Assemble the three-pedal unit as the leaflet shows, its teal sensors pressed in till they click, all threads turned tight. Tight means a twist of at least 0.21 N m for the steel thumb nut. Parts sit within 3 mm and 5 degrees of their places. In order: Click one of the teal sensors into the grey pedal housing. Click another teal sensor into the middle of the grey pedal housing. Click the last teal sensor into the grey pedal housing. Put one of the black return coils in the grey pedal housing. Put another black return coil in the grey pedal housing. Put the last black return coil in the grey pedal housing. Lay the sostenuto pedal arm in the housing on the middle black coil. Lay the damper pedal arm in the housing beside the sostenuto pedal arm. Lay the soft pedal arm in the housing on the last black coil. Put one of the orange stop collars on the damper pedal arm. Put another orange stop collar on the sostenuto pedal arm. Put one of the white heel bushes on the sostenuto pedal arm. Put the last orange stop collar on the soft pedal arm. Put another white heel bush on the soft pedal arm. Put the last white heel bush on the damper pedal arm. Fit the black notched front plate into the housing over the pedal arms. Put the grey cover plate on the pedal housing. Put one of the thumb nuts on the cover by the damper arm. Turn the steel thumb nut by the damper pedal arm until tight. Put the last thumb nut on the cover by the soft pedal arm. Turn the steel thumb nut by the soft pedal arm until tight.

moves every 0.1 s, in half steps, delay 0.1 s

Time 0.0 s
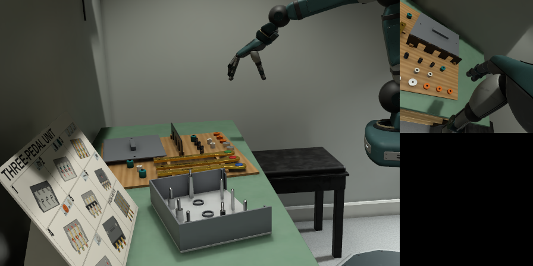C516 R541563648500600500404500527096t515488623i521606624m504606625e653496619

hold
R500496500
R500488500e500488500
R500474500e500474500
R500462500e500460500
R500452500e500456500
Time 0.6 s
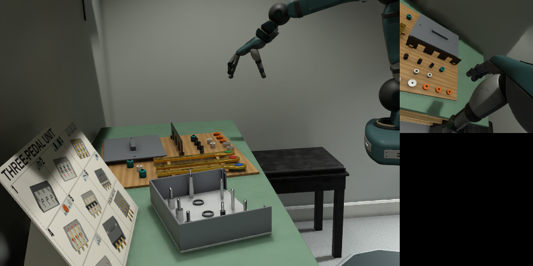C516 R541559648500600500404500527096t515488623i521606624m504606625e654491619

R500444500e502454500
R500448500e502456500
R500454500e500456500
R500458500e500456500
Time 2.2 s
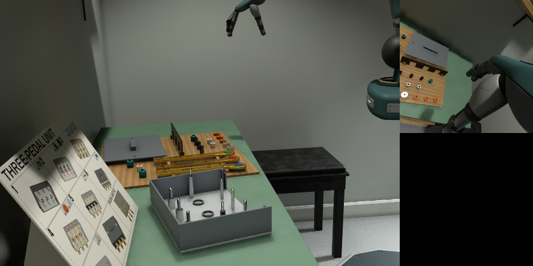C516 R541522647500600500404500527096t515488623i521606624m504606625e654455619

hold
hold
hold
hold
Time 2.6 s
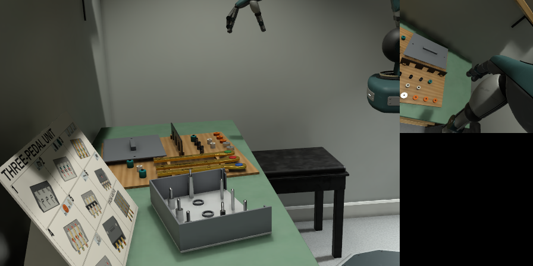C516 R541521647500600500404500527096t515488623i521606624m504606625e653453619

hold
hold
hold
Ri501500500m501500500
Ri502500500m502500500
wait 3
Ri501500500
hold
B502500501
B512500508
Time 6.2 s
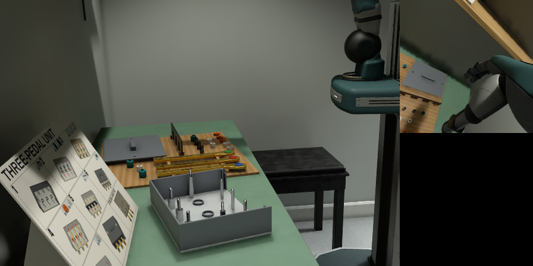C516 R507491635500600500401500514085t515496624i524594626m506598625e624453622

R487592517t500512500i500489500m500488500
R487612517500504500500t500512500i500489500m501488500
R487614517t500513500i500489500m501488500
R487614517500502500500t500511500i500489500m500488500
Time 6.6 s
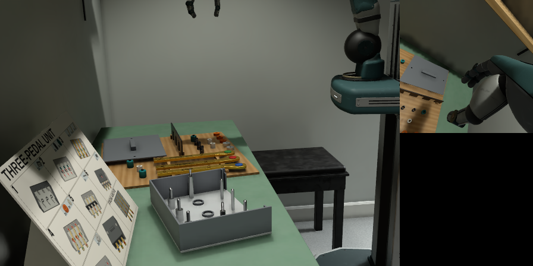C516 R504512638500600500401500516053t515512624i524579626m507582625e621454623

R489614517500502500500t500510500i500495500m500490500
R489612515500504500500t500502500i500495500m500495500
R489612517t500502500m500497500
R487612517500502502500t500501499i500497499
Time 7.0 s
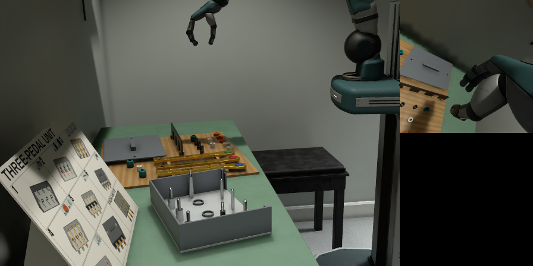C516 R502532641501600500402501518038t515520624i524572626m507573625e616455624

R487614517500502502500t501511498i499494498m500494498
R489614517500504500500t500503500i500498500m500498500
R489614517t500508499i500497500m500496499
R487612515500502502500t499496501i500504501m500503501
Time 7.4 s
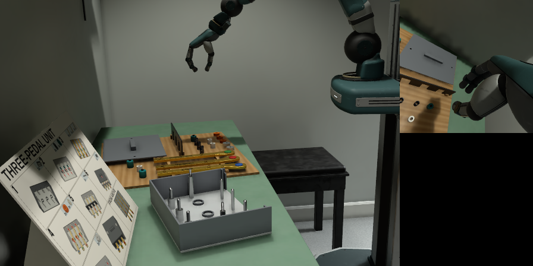C516 R500556644501600500402501520028t516526624i524568625m507569625e605458626

R489612515500502502500
R489612517
R489612517500504500500
R487610517
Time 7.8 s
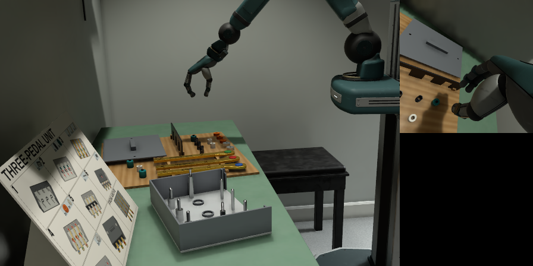C516 R497579647500600500402500522033t515523624i523571625m507571625e591465630

R489604515
R491584513500502502500
R495562508
R496532504
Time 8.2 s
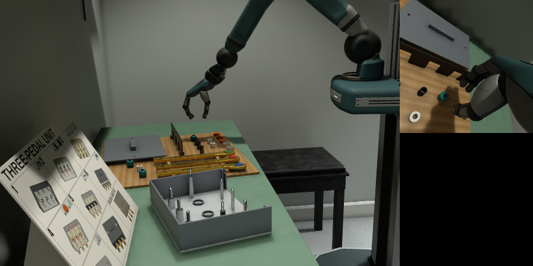C516 R495598650500600500403500524034t515523624i523572625m507571625e577475634

R500512502
hold
hold
R494516494500498500500
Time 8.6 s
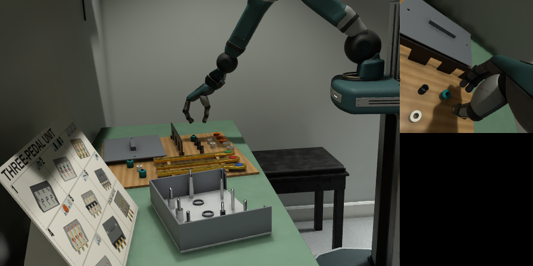C516 R495601650500600500403500524034t515523624i523572625m507571625e575478635

R487532489
R485546487500496500500
R487548487
R491544491500498500500
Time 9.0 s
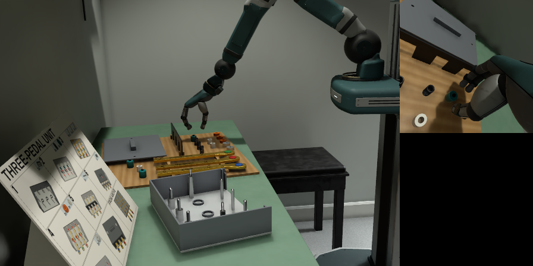C516 R492608648500600500402500522034t515523624i523572625m507571625e571482635

R496538496
R500522500
R500508500
hold
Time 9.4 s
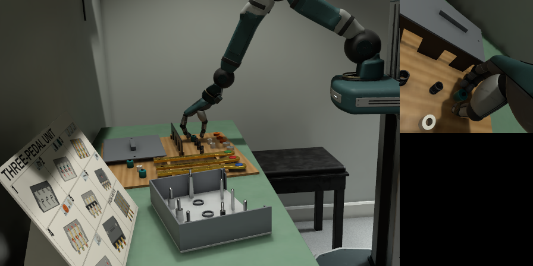C516 R492614648500600500402500521034t515523624i523572625m507571625e566487635

Rt500506500i500495500m500495500
hold
Ri500495500m500495500
Rt500504500i500495500m500495500
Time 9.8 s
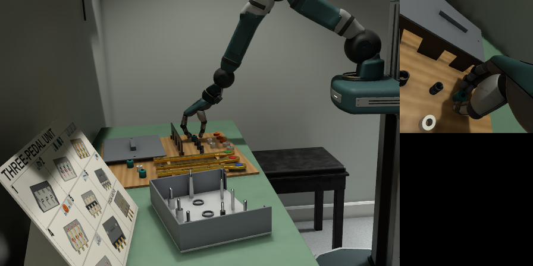C516 R491614647500600500402500521024t515528624i523567625m507567625e566487635

Rt500504500i500495500m500495500
Rt500504500i500495500m500495500
Rt500504500i500495500m500495500
Rt500499500i500495500m500500499
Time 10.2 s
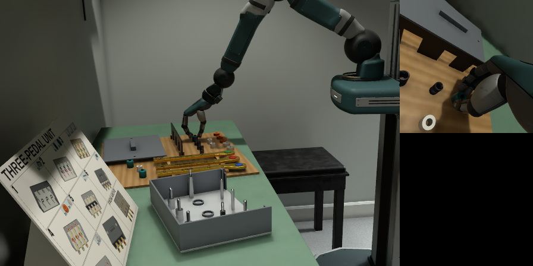C516 R491614647500600500402500521016t515531625i523561626m507562626e566487635

Ri500494500
Rt501508498i500497499m500496498
Rt502520494i499494497m499490497
Rt502522493i499494497m499490497
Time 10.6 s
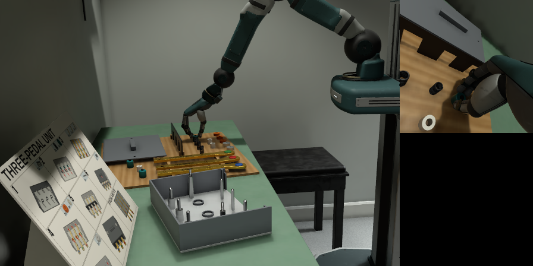C516 R492614647500600500402500521013t515532624i524558625m506560625e566487635

Rt501513496i499495498m500494498
Rt500504499i500499500m500495498
Rm500496499
Rt500503499m500496498
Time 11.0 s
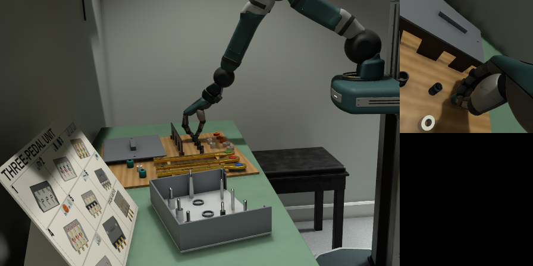C516 R491613648500600500402500521005t516538623i524556624m506560625e567487635

Rt500504499m500495498
R502502500t500505499i499499500
R502480500t501506498i499498499m500494498
R502454496
R502430476500494500500t501508497i500498499m499494497
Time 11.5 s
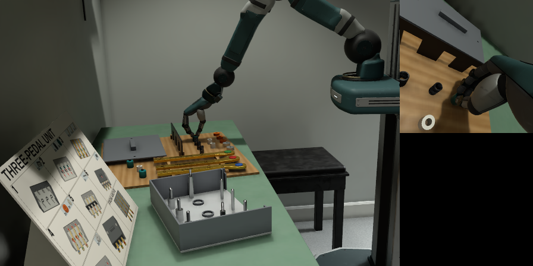C516 R492611647500600500402500521005t516537623i523555624m507560625e569484634

R505422450500490500500t501509497m499493497
R507438421500484500500t501510497i499497499
R510460401500480500500t501511496
R511480389500478500500t501512495i499496498m500492496
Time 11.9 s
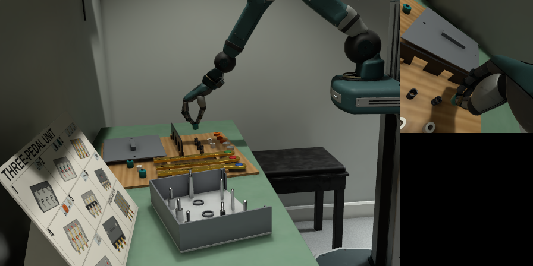C516 R493598639500600500401500515005t516537623i523555624m506560625e575476630

R510490383500478500500t501513495
R510496383498478498500t502514495i499495498m500491496
R512500383500476498500t502515494m499490495
R512500381500476500500t502510496i499495498m499495498
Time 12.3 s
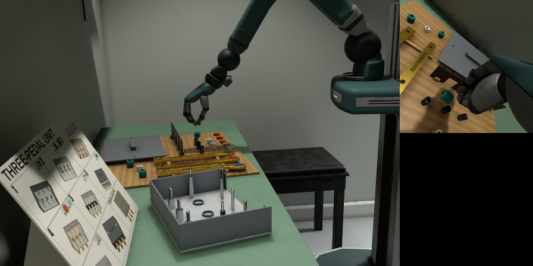C516 R495596614500600500400500497000t516545621i523554623m506553622e578473618

R512498381498476500500t499494504i501501502m500501503
R512498381498478500500
R512498381498476500500t500496503i501499501m501500502
R512498381500476500500t500502501i500496500m501497501
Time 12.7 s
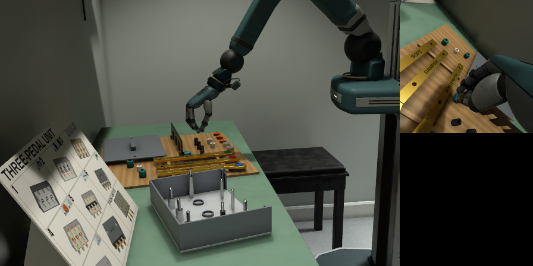C516 R497595593500600500402500483000t515541623i523555625m506554625e579473611

R511498397500480500500t501507498i499497499m500497499
R506500439t502518493i498492497m499492496
Rt503528486i497487494m498487492
Rt502519491i498490496m499491495
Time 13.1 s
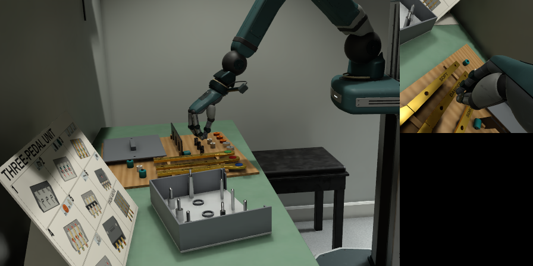C516 R499595574500600500405500470000t515545623i523552625m506551624e579474603

R500500500500500500500t501511496i499494498m499495498
R495492492t501506497i499498499m498498499
R489480481500498500500t500494500i500506501m500508501
R480466465500494500500t500481501i502514501m500515501
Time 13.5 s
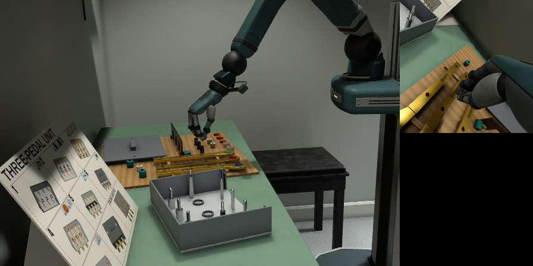C516 R499595574500600500405500470000t516545623i524552625m506551624e579474603

R473456454500492500500t500479501i501516501m500515501
R469450448500492500500i500513500m500513501
R468450446500494500500
R475456454500494500500t499497500
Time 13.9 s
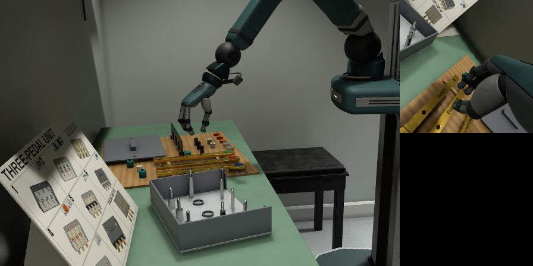C516 R493585564500600500406500465028t516525624i525569626m506568626e580474600

R480466463i499500500
R488480477t499500501m500499500
hold
R500498498500500502500m500499499
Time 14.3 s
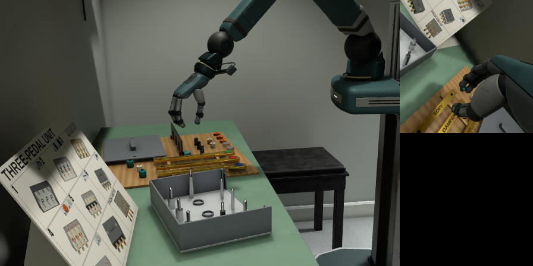C516 R490579558501600500407501462031t515523624i524570626m506570626e581475599

hold
R500500500500500500500
Rt500499500i500502500m500499500
Rt500491501i499512502m499491494
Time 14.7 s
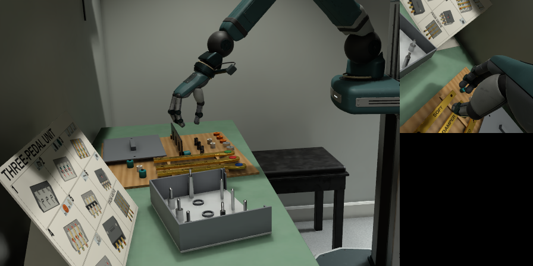C516 R490579558500600500407500462030t515524625i524570626m506569625e581474599

Rt500478501i496525501m499477475
Rt500470499i495527499m499477460
Rt500473497i494524496m501487460
Ri495513496m501497475
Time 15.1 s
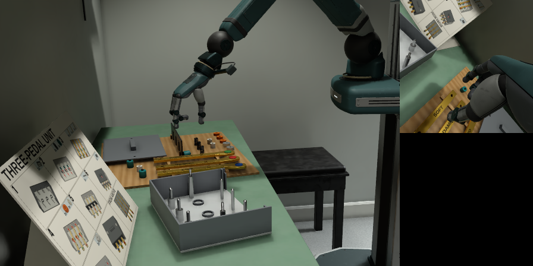C516 R490579558500600500407500462050t515505626i520592627m505547601e581475599

Ri497506498m501500489
Rm500499496
hold
hold
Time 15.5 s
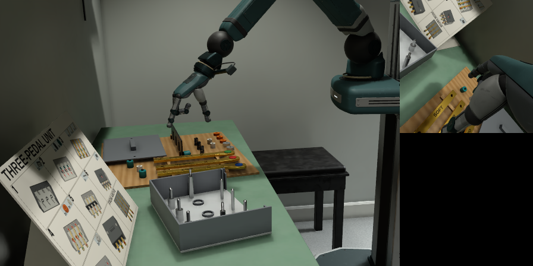C516 R490579558500600500407500462071t515488623i516606624m506543575e581475599

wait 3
R504498498t500501501i499497501
R515498489494504498500t500517502i499483502
R533500478488510497500
R552502465482516493500i500488500
R563500454477520491500t500509499i500492499
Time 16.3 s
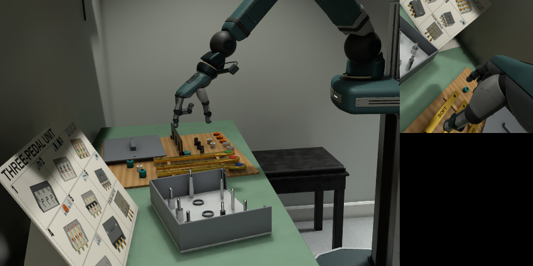C516 R493579555501600496406500465051t515501625i515591626m506543575e582473599

R571500447473520492500t500510500i500490500
R577500445474520494500t500512500i500488500
R582502442472518494500t500511500i500488500
R584500440470516494500t500509500i500489500
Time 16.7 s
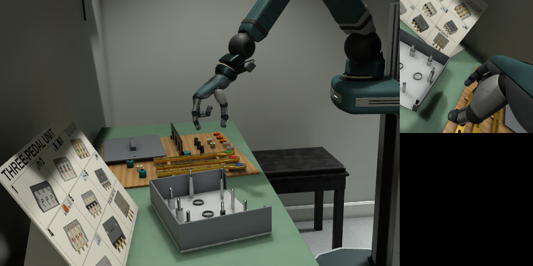C516 R507579545504598479402500479034t515513625i515580626m506543574e589469597

R584502438470514494500t500508500i500494500
R586502438468512496500t500499500i500498500
R586502436468508496500t501507498i501490498m500501499
R586502438470506496500t500503500i500498500m500501500
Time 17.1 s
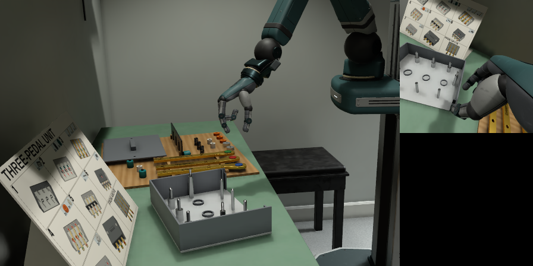C516 R526579531504589455400499490021t515521625i515571626m506543574e597466593

R584504438470502496500t501511498i501490498m500500499
R578504441472500498500t500500501i500503501m500500501
R565502452476498498500
R550502465482498497500i499505501
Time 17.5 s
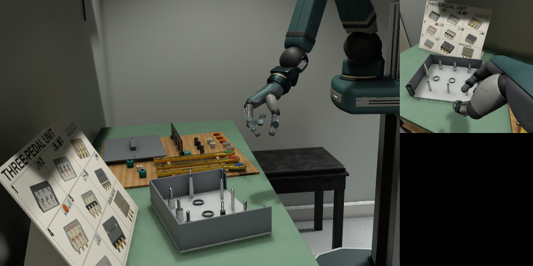C516 R540580520505580440400500492010t516529624i516564625m506543573e600466590

R529502480
hold
R504500496
hold
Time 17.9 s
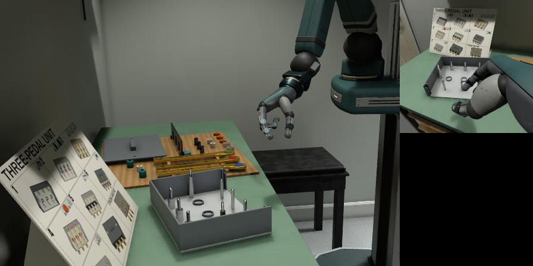C516 R546580515506575434400500491016t515525625i515568626m506544574e602466587

hold
hold
B500500498
B501500494
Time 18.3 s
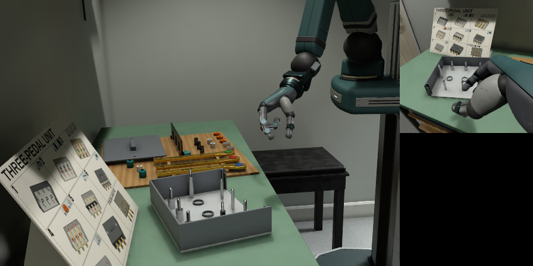C516 R546580515506575434400500491016t515525625i515568626m506544574e602466587

B503500486
B505500478
R498500502 B507500470
R498500502 B508500464
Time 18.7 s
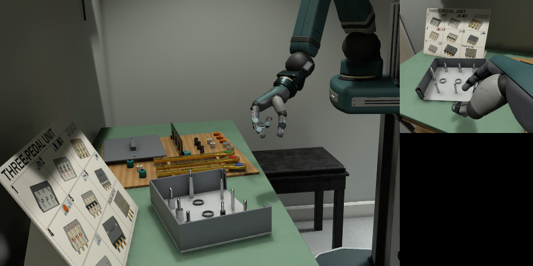C516 R540580520503575433400500496016t515525625i515568626m506544574e600466589

B509500457
B510500450
B512499443
R498500502 B513499438
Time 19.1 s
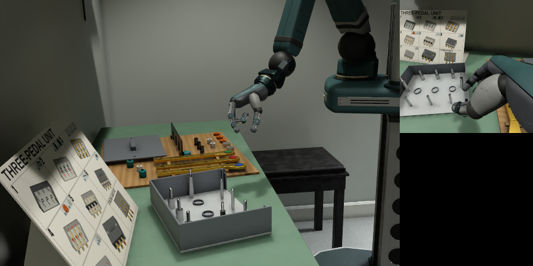C516 R525580536494575434400500509016t515525625i515568626m506544574e593466596

B514499434
B515499429
B516499424
B517499419
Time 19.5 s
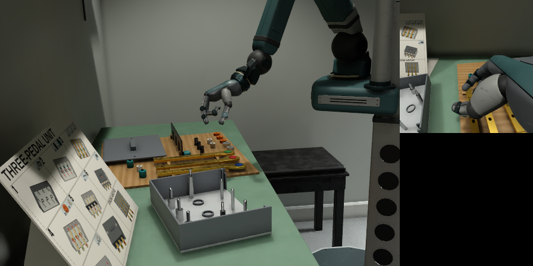C516 R503580567480575437405500531016t515525625i515568626m506544574e582466612

B518499416
B519498413
B519498412
B518498412
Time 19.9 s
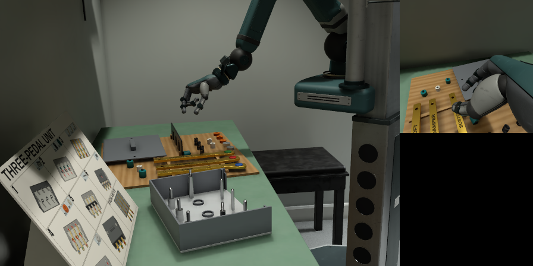C516 R488580601467575442414500550016t515525625i515568626m506544575e576466625

R502498502 B518498412
R502498502 B519498411
B519498412
B518498414
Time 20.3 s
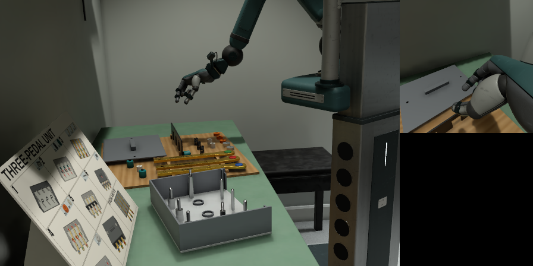C516 R481580649452575454431500573016t515525625i515568626m506544575e573466650

R500500500500500502500 B517498416
B517498419
B517498422
B516498426
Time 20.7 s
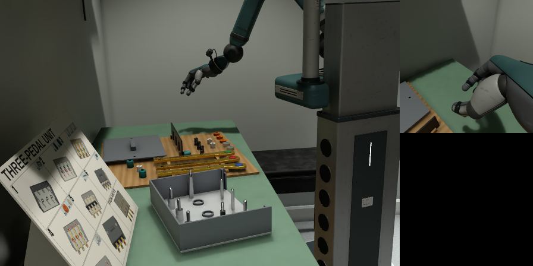C516 R485580684443574465448500585016t515525625i515568626m506544575e574466664

B514499431
B513499437
B512499441
R502500500 B511499446
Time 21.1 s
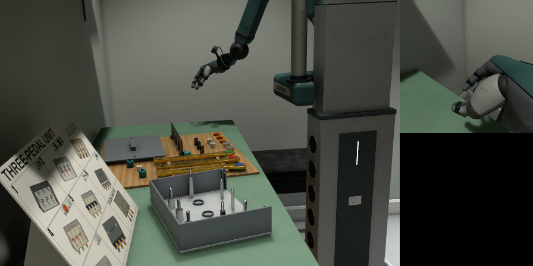C516 R495580716437574477465500594016t515525625i515568626m506544575e578466680

B509499453
R500498498 B508499461
B506499468
B505499475
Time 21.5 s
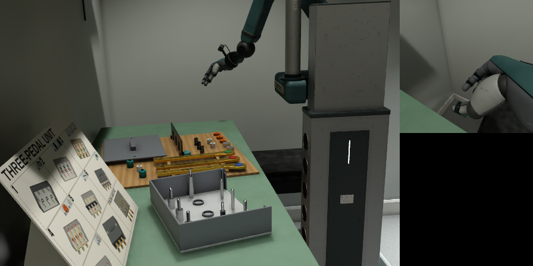C516 R505579735435574485477500597016t515525625i515568626m506544575e583466689

R500500498 B503499482
B502499490
B499499496
B493499501
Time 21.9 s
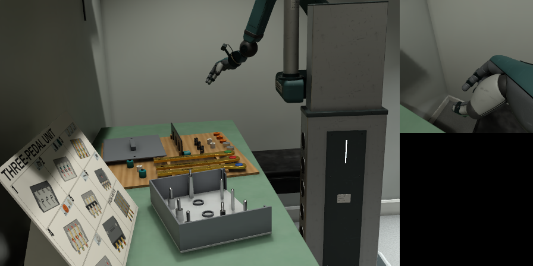C516 R508580741434574487481500598016t515525625i515568626m506544575e585466693

B485499505
B477499507
B470499508
B462499509
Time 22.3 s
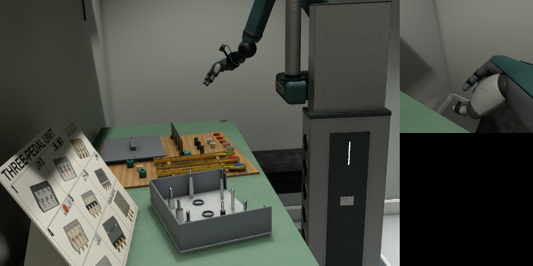C516 R505580728435574485477500597016t515525625i515568626m506544575e584466683

R500500498500500500500 B455499511
B448499514
B443499518
B438499521
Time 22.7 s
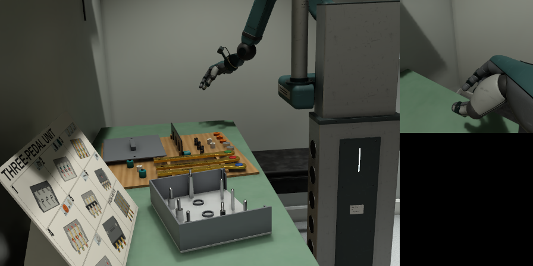C516 R500580700436574481471500596016t515525625i515568626m506544575e582466660

B434500523
B430500525
B427499529
B425499532
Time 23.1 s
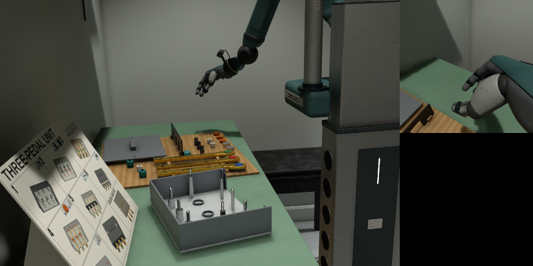C516 R497580662438574476464500593016t515525625i515568626m506544575e582466629

R500498498 B424499532
B424499532
B424499534
B425499534
